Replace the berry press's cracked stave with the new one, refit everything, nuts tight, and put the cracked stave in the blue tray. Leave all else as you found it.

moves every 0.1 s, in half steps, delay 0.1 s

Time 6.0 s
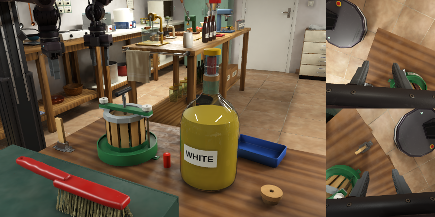C520 R399563506500600500445500584048e337481470 L431563553500600500598500480048e441482624

hold
B500502499
B501507494
B501515488
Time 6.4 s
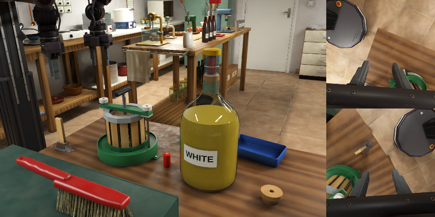C520 R398563506500600500445500584048e337481470 L431563554500600500598500480048e442481625

B502523481
B502530475
B503537470
R501498504 B504543465
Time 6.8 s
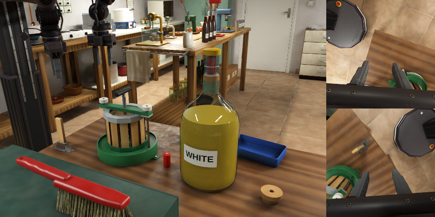C520 R400563510500600500451500587048e336482477 L436563555500600500596500473048e449481626

B505549460
B506553456
B507557453
B507560451
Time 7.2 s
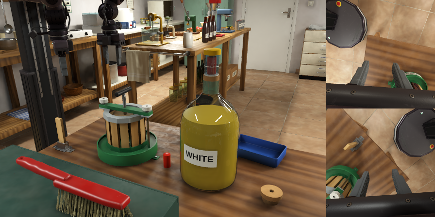C520 R404563518500600500462500593048e337481493 L445563559500600500592500461048e466481627

B507562450
B507563449
B507563448
B507562449
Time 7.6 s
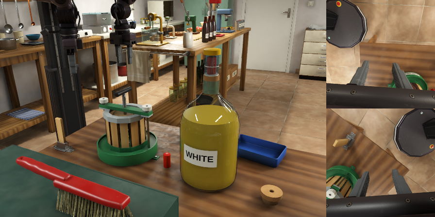C520 R411563528500600500477500597048e340481513 L458563561500600500585500448048e489481625

B507560450
B506557452
B505554456
B505550460
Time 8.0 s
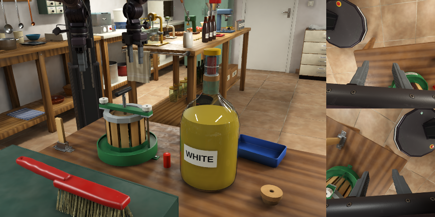C520 R418563535499600500492500600048e346482532 L470563562500600500576500435048e510481620

B505544464
B504538468
B503531474
B502524480
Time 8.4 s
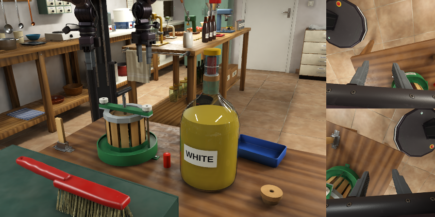C520 R425563540499600500503500600048e352481545 L479563561500600500569500428048e526481614

B501517486
L494498502 B500510492
B501504496
B504505494
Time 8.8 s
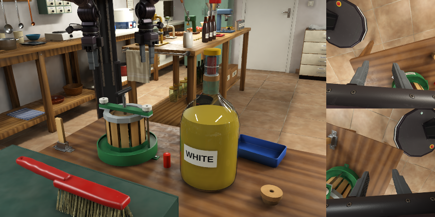C520 R427563542500600500506500600048e355481550 L481563560500600500566500425048e532481611

B508512486
B512521477
B516528470
B520534464
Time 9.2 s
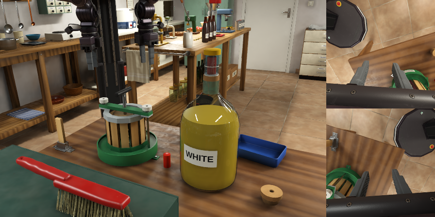C520 R427563540500600500512500599048e357482551 L482563555501600500562500422048e535482605

B524540457
B528545451
B531548446
B533551442
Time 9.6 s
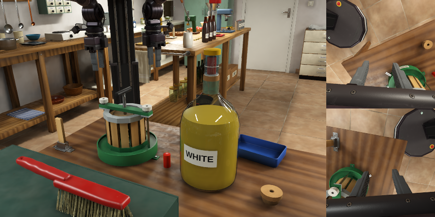C520 R433563535500600500525500597048e364481556 L490563543500600500551500414048e548482586

B535554439
B537557436
B538558435
B538558434
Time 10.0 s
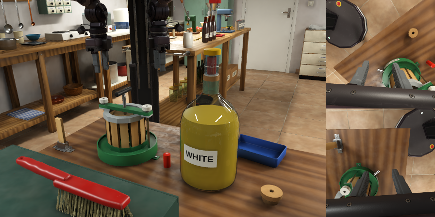C520 R438563526500600500543500590048e374481560 L496563523500600500534500406048e561481555

B538557435
B537556436
B535554439
B532551443
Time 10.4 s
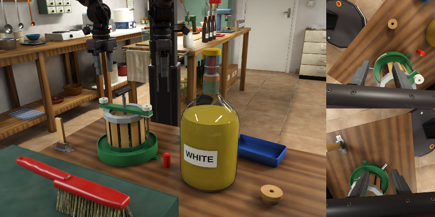C520 R442563516500600501560500580048e386481562 L498563502500600500514500401048e568481520

B530547447
B527543452
B524538458
B520532464
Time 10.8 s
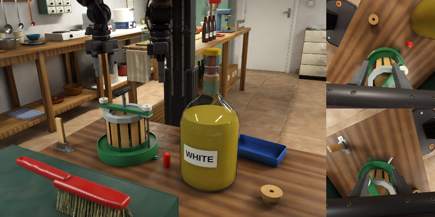C520 R444563508500600501572500570048e396481562 L497563485500600500499500400048e568481491

B515526471
B511520479
B507512487
L501498504500500500500 B503505494
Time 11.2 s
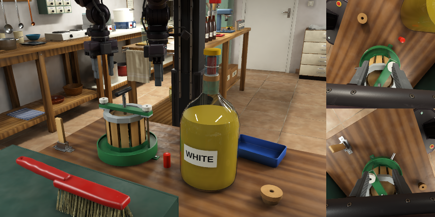C520 R444563503500600501577500563048e401481562 L495563476500600500490500400048e567482475

hold
hold
L500498503
hold
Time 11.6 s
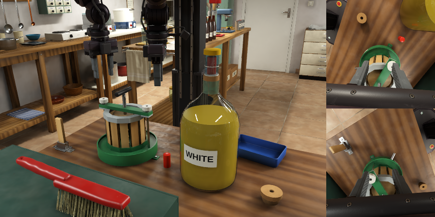C520 R444563504500600500578500563048e402481562 L495563477500600500490500401048e567482473

hold
hold
hold
hold
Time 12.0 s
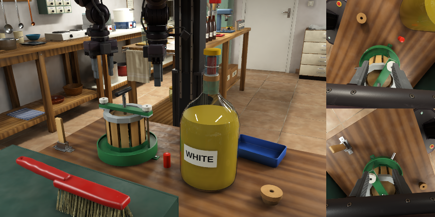C520 R444563504500600501578500563048e402481562 L495563476500600500490500401048e566482473

hold
R502508486e507492480 L490508493e482492496
R504520462e516486461 L474520479e464484492
R505538436e529480438 L455540464e441478492
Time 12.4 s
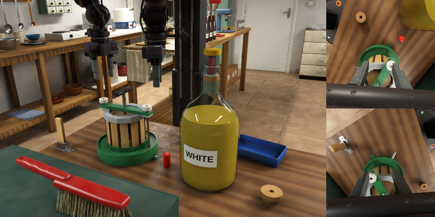C520 R444564501500600500578500563048e403481560 L493564475500600500490500401048e565481473

R504552422e543480428 L449554456e426480495
R502558446498498501500e539496448 L466558468e445496504
R502556483e526512478 L488554491
R504546505 L502544506
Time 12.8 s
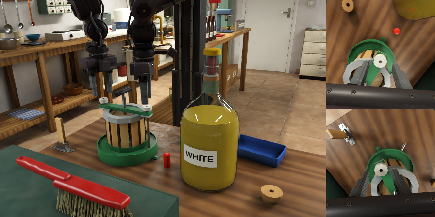C520 R445576488500600501577500564048e410478547 L484577467500600501490501401048e553478472

R503534508 L503532508
R501520504 L502518503
hold
hold
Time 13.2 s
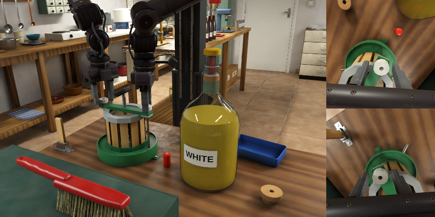C520 R445583489500600500577500564048e413481547 L485583468500600500490500401048e551481474

R501500502499500498471 L501500502500500500471
hold
hold
hold
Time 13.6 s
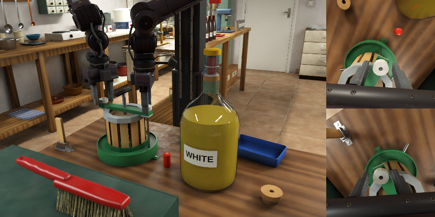C520 R445583488500600500577500564048e412481547 L485583468500600500490500401044e551481474

hold
hold
hold
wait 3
R501498502500452500500 L502498503500452500500
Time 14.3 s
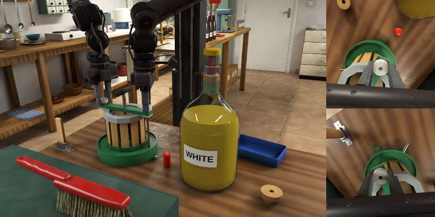C520 R445583489500600500577500564029e412481547 L485583467500600500490500401029e551481474

R501498502500404500500 L502498503500404500500
R501498502500388500500 L501498504500386500500
R501498502500386500500 L501498504500384500500
R501498502500384500500e510464473 L501498504500384500500
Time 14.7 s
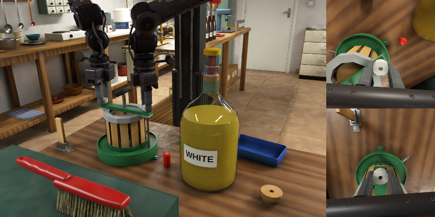C520 R445583489501600500532500595029e412478545 L485583467500600500545500410029e553485475

R501498502498384501500 L501498504500386500500
R501498502498386501500 L501498504500386500500
R501498502498386501500 L501498504500384500500
R501498502498386501500 L501498504500384500500
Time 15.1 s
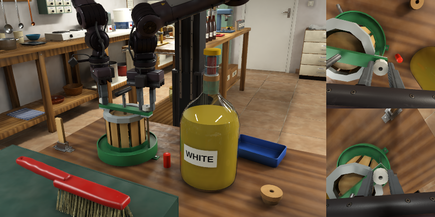C520 R445583489501600500448500585029e413470541 L485583467500600500597500475029e554491478

R501498502498386501500 L501498504500384500500
R501498502500386500500 L501498504500384500500
R501498502500388500500e512484489 L501498504500386500500
R501498502499388498500e508492491 L501498504500386500500
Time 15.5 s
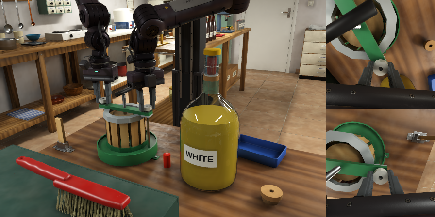C520 R445583489500600501401500515029e416464537 L485583467500600500581500558029e555496482

R501498502499386498500e503500498 L501498504500384500500
R501498502499384498500e502504499 L500498503500384500500
R501498502499386498500e503502498 L500498503500384500500
R501498502500386500500e501504502 L500498503500384500500
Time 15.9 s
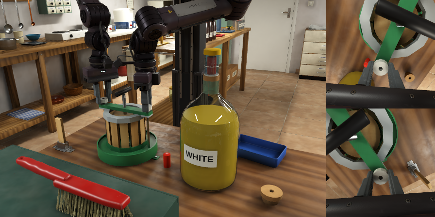C520 R445583489500600500424500435029e417462536 L485583467500600500509500600029e556501486

R501498502500386500500e505500496 L500498503500386500500
R501498502500386500500 L500498503500386500500
R501498502500394500511 L500498503500394500511
R501498502500434500500 L500498503500434500500
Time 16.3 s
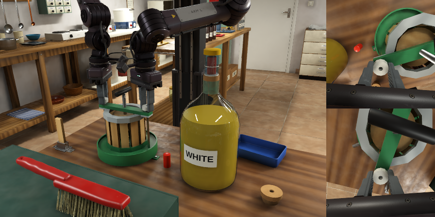C520 R445583489499600500500500400029e418461535 L485583467500600500430500571029e555506491

L500498503500476500500
hold
hold
R501498504500500500500
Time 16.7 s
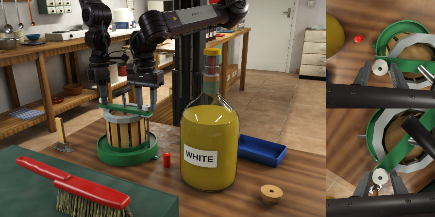C520 R445583488500600500529500404040e419458533 L485583468500600500412500547040e554507492

hold
R500498503
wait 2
R500500503500548500500 L501498502500548500500
R500498503500596500500 L501498502500596500500
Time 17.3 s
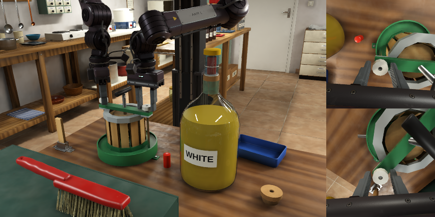C520 R445583489500600500529500404040e419458533 L485583468500600500412500547040e554507492

R500498503500612500500 L501496502500612500500
R501500502500612500500 L500498503500612500500
R502500503500612500500 L501498502500612500500
R501498502500612500500 L501498502500612500500
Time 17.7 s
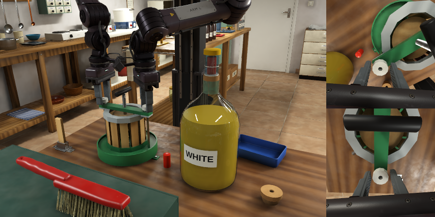C520 R445583489500600500453500412040e415465537 L485583468500600500471500596040e555503488

R501498502500612500500 L501498502500614500500
R502498503500612500500 L502498503501614502500
R500498503498614501500 L501498504501612502500
R501498502498614501500 L500498503500612500500
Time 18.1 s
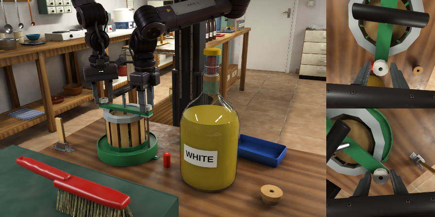C520 R445583489500600501401500488040e413474543 L485583468500600501562499578040e555497483

R501500502500612500500 L501498502500612500500
R501500502500612500500 L501498502500612500500
R502498503500612500500 L501498502498612501500
R502498503500612500500 L501498502498614501500
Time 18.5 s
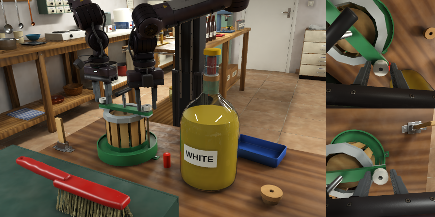C520 R445583488500600500419500559040e412480546 L485583468501600500599499516040e554494480

R501498502500612500500e507522510 L502498503500614500500
R500498503500612500500 L501498502500612500500
R500498503500614500500 L501498502500612500500
R501500502500614500500 L501498502500612500500
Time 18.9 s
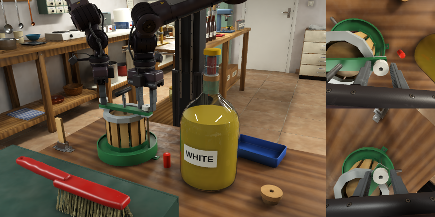C520 R445582488501600500491500600040e413485550 L485583468500600500576500435040e554488477

R501500502500612500500 L500496503500612500500
R502500503500612500500 L500498503500614500500
R502498503500612500500 L502498503500614500500
R501498502500604500479 L501498502500604500479
